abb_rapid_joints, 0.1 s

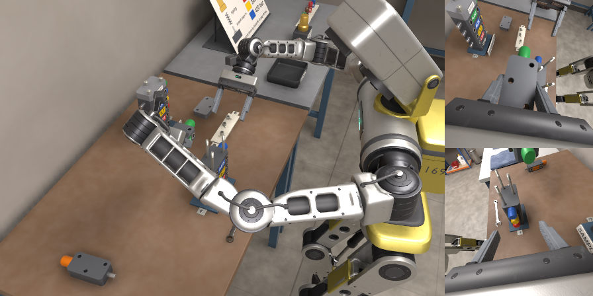R joints 54 55 -45 108 -76 66 -37, 459 -129 1039, 17 77 -62, 97 -22 0, 79. L joints 83 20 -53 53 -77 98 -66, 558 73 1095, -14 -65 -74, -98 22 0, 56. Torso joints 424. Base. Camera 289 853 1856, 14 -71 -69, -98 -19 0
T_ROB_R: MoveAbsJ [53.9,55.0,-45.0,107.7,-75.8,65.7,-36.6], vmax, fine, tool0;
T_ROB_R: g_MoveTo 78.9;
T_ROB_L: MoveAbsJ [82.5,19.8,-53.1,52.8,-76.9,98.1,-66.4], vmax, fine, tool0;
T_ROB_L: g_MoveTo 55.9;
Set_torso [424.0];
Set_base [0.0,0.0,0.0];

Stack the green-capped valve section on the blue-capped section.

T_ROB_R: MoveAbsJ [53.8,55.2,-45.0,107.9,-75.8,65.6,-36.6], vmax, fine, tool0;
T_ROB_L: MoveAbsJ [82.5,20.0,-52.8,53.0,-76.5,98.1,-66.3], vmax, fine, tool0;
T_ROB_L: g_MoveTo 41.9;
Set_base [0.1,0.0,0.0];
